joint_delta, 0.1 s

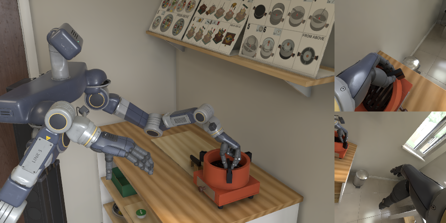R joints 87 78 -35 108 93 -95 6, 395 -376 427, 22 10 -97, 95 18 24, 96, tips 15 -12 123, 21 106 124, 4 106 125, -13 107 122, -28 104 102. L joints 19 60 -47 69 33 -76 40, 667 116 194, 0 -26 -97, -99 -14 4, 8, tips 15 -33 125, 24 -55 126, 6 -56 126, -10 -42 56, -22 -42 51. Torso joints 673. Base. Camera 658 -1204 929, -17 92 -36, 98 18 -1

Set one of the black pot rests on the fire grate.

L499502501501501497500492t500499500i499500500m500500500r500500500l500500500 B500500500
